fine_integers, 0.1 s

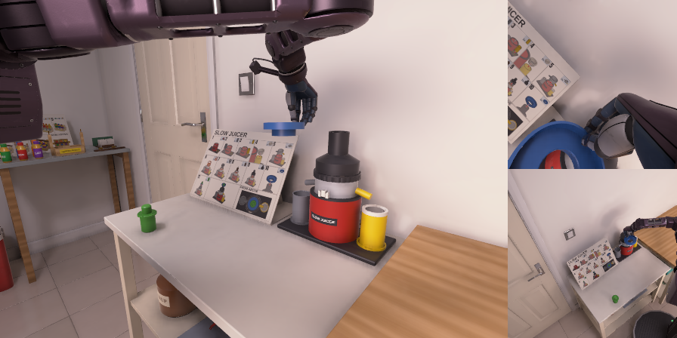R 502 -399 317, 1 1 -100, 93 -36 0, 0, tips 13 36 103, 18 46 105, 2 42 104, -10 37 101, -23 41 92. Base. Camera -184 -457 367, 94 24 -24, 24 -97 -2
50176,-39872,31717,-25868,-17770,-143,0,1338,3592,10347,1775,4564,10525,195,4213,10437,-950,3684,10072,-2342,4076,9196,0,0,0

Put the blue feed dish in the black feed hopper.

52297,-44483,33462,-26400,-17139,-28,0,1492,6496,8644,1615,2527,9469,420,3156,9834,-905,3525,10031,-2338,4073,9196,3,10,0
